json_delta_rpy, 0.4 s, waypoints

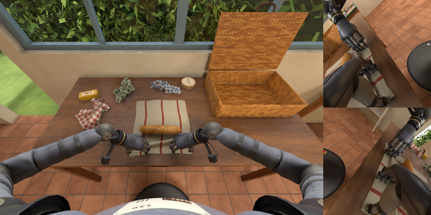R 345 -106 15, 1 0 -100, 0 100 0, 70, tips 15 4 125, 21 89 125, 3 89 125, -12 90 122, -28 91 108. L 337 123 15, 0 0 -100, 0 100 0, 70, tips 15 -4 124, 21 -90 126, 4 -89 125, -13 -89 122, -28 -92 108. Base. Head 0 52. Camera 125 0 664, 62 0 -79, 0 -100 0

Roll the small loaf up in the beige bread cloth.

{"right": {"position": {"x": -14.9, "y": -0.6, "z": -2.2}, "rotation": {"roll": -0.4, "pitch": 0.3, "yaw": 0.1}, "thumb": {"thumb_x": 0.2, "thumb_y": 0.1, "thumb_z": 0.0}, "middle": {"middle_x": 1.5, "middle_y": 0.9, "middle_z": 0.8}, "ring": {"ring_x": -0.3, "ring_y": -0.1, "ring_z": -0.2}, "little": {"little_x": -0.7, "little_y": 0.4, "little_z": 0.4}}, "left": {"position": {"x": -6.1, "y": 1.4, "z": -2.0}, "rotation": {"roll": 0.3, "pitch": 0.2, "yaw": -0.1}, "thumb": {"thumb_x": 0.3, "thumb_y": -0.2, "thumb_z": 0.1}, "index": {"index_x": 0.0, "index_y": 1.0, "index_z": 0.0}, "middle": {"middle_x": 0.3, "middle_y": -0.2, "middle_z": 0.2}, "ring": {"ring_x": 0.0, "ring_y": -0.2, "ring_z": 0.0}, "little": {"little_x": 0.0, "little_y": -0.2, "little_z": -0.1}}, "base": {"forward": 0.3, "left": 0.0, "turn_left": 0.0}}
